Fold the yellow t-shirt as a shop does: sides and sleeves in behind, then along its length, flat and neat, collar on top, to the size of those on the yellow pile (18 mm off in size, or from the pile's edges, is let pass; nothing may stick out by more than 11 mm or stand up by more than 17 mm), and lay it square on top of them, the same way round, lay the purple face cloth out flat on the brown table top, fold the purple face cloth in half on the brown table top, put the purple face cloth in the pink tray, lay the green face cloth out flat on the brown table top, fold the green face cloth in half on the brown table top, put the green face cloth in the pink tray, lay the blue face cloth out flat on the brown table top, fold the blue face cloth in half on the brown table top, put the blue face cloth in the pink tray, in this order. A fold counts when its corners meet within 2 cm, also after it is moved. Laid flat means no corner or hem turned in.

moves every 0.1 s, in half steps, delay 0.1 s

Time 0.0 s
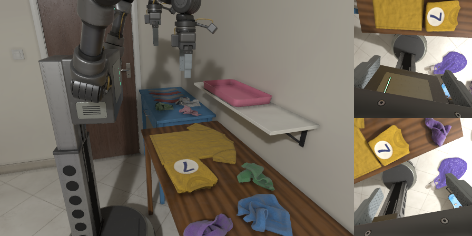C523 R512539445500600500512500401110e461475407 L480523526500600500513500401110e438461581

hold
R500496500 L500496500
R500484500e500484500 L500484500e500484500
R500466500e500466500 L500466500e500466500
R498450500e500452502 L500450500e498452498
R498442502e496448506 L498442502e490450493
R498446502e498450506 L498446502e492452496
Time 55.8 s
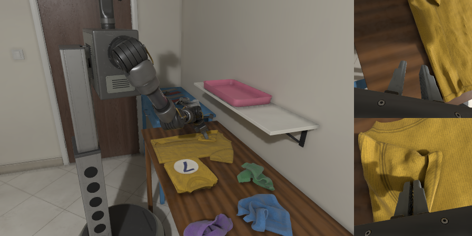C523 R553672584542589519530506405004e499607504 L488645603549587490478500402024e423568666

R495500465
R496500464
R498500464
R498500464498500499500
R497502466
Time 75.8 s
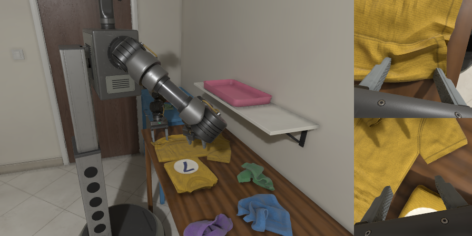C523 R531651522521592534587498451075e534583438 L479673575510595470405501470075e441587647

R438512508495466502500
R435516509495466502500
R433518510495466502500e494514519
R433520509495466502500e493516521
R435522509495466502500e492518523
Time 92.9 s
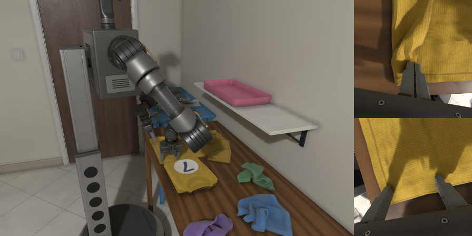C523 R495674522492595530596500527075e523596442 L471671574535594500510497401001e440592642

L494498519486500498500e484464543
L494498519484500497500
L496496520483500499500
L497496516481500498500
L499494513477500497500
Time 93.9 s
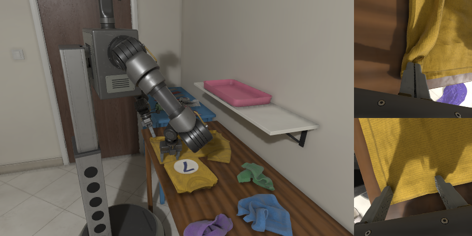C523 R495674522492595530596500527075e523596442 L469669581538588471509466406001e426579659

L499488502477500497500
L499488502476500496500
L499488502477500499500
L502488501478500500500
L502488501481500498500
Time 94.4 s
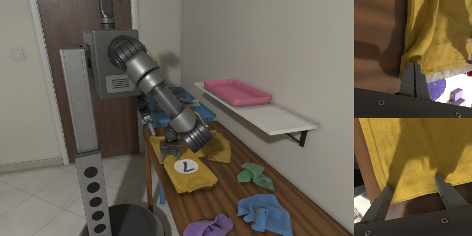C523 R495674522492595530596500527075e523596442 L468667582539580455508448415001e419576663

L500492500486500498500
L497496501490500498500
L500498500
hold
hold
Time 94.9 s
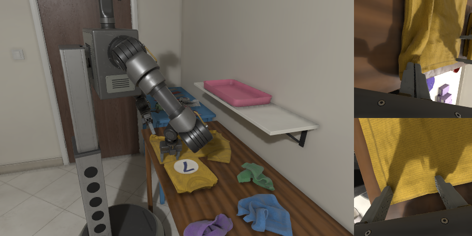C523 R495674522492595530596500527075e523596442 L468665582540574446508439421001e416575664

hold
L502500496
L501500492
L504500486
L504500484
L506502481
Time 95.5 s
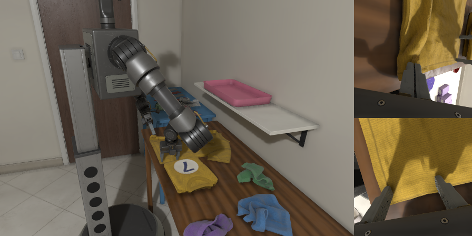C523 R495674522492595530596500527075e523596442 L469665581540574446508439421001e417576664

L505502478499500502500
L506504476e521510492
L505504478
L505506478502502501500
L504508480504502500500
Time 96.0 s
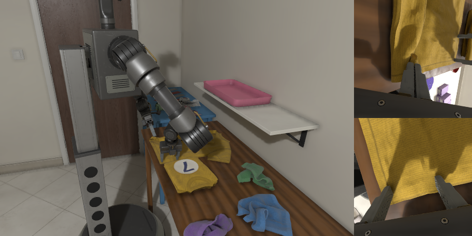C523 R495674522492595530596500527075e523596442 L470666576539574446508438422001e421578661

L504510480504500500500
L503510482504500500500
L503510484510500502500
L502510490516500503500
L503508493521500502500
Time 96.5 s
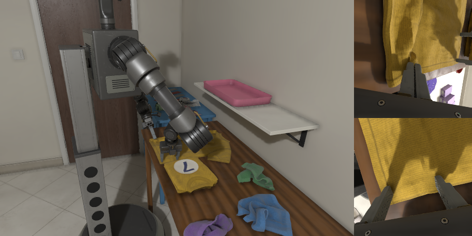C523 R495674522492595530596500527075e523596442 L471668571539577449508442419001e424582658

L502508496523500501500
L502506496523500503500
L501506498521500502500
L503504499514500502500
L500502500511500500500
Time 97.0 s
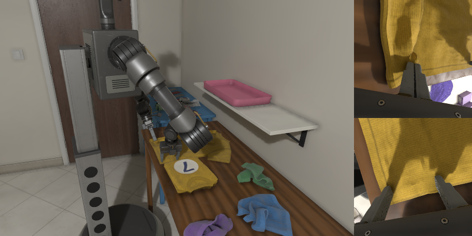C523 R495674522492595530596500527075e523596442 L472670570537585464508458410001e430585654

L500500500
hold
hold
hold
L500500500500500500515
hold
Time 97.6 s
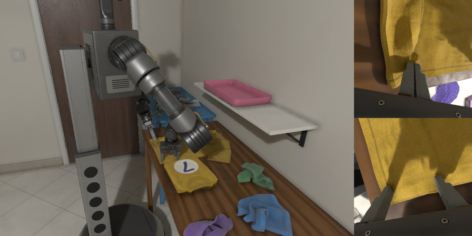C523 R495674522492595530596500527075e523596442 L472670570537587468508463408001e432585653

hold
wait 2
L500498500
L500496500
L500494500
L499488502e507488505
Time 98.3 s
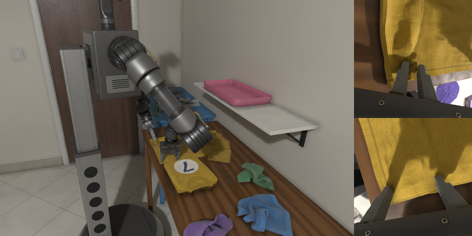C523 R495674522492595530596500527075e523596442 L471670570537587468508463408016e432585653

L497480503
L497474503
L495468502
L496472500
hold
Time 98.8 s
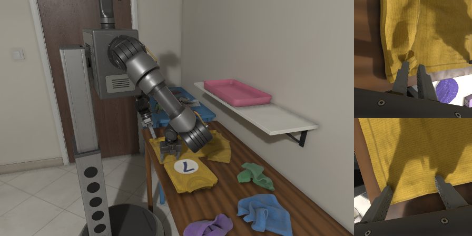C523 R495674522492595530596500527075e523596442 L471665570537587468508463408016e432582655

L500496500
hold
hold
L500502500505502504500
L501502498510504507500
L504504495518508508500
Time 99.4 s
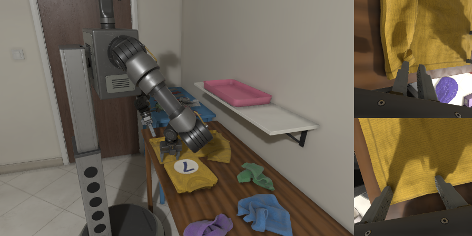C523 R495674522492595530596500527075e523596442 L470663571537588469508463407016e433581656

L505506493524510510500
L507508494529512512500e615486438
L507508494531512513500e625486420
L505512493532512511500e617492408
L504514495530512511500e588504405
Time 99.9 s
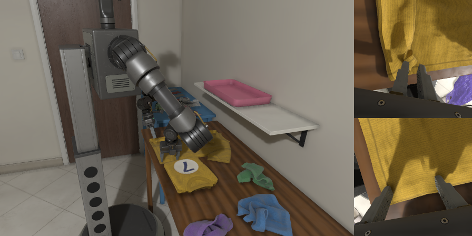C523 R495674522492595530596500527075e523596442 L471664569527595484502483401016e455579644

L506518492525510508500e554518419
L507522490515506506500e522524444
L503530488507502503500
L502530490
L502524490
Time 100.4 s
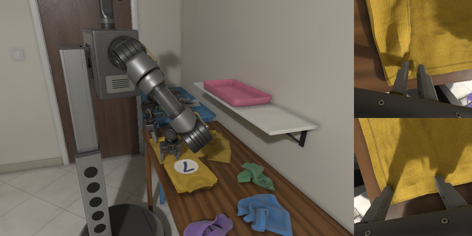C523 R495674522492595530596500527075e523596442 L472669567521598499496500400016e467582628

L501516492
L502510494
L501504498
hold
hold
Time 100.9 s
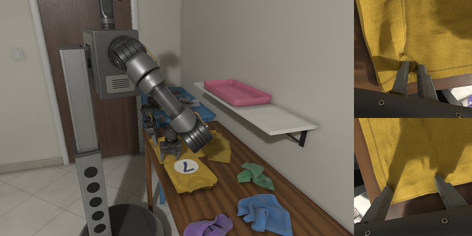C523 R495674522491595530596500527075e523596442 L473673565521598499496500400016e466585626

L500480500500506496500
L500460500500510489500
L502448501500512485500
L500454500499512487500
L500470500499508491500
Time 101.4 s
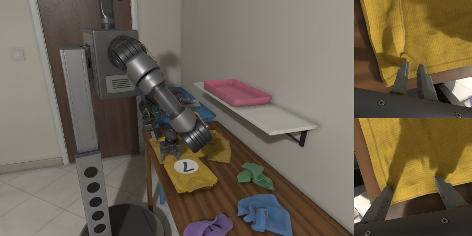C523 R495674522492595530596500527075e523596442 L473665565528596497490500401016e467583628

hold
hold
hold
R501496498
R501484498 L500498500
R503470499
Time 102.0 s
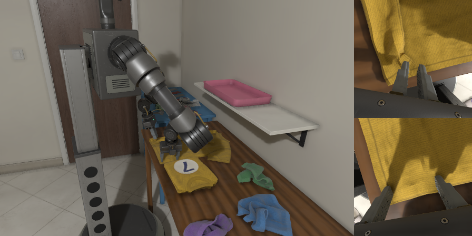C523 R495673522491595529596500527075e523596442 L473663565530595496487500401016e467581628

R503458499 L500496500
R503452497501506498500 L500496500500502500500
R505456493503512499500
R502472494 L500498500
hold
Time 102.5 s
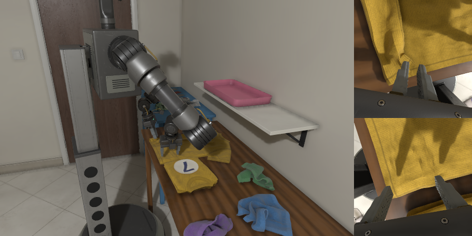C523 R496664521493595531597499523075e527593442 L473662565530595496486500401016e468581628

hold
hold
hold
hold
R509486493502512501493 L499500497499502497511e500496504
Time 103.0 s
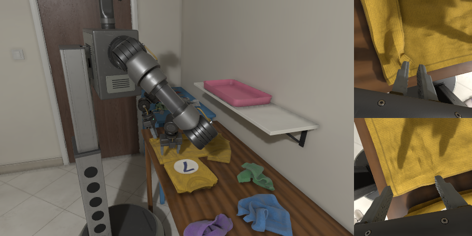C523 R496663521494595531598499522075e527592442 L473662565530595496486500401016e468581628

R519472486504524502500 L499500497499504497500e498498506
R532466481504532500500 L500498496499506497500e496500505
R541470480504534500493 L499498493499506497500e497502503
R551474478505534498500 L499498491499504497500
R558478477505534498493 L501500492499504497500
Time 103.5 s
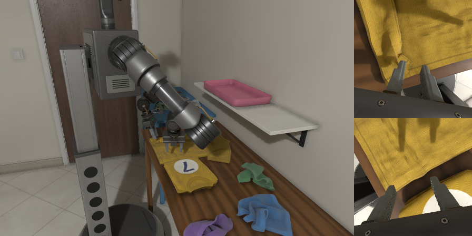C523 R503656517501594535600499500061e528589436 L473662564532595494483500401027e468581629

R562480476507532499500 L502500490499504497500
R566482478507532499493 L501498487499506497500
R568484477505534498500 L500498485
R567486481504534500493 L502498486501506498500
R568490483504534500500 L502500486501506498500
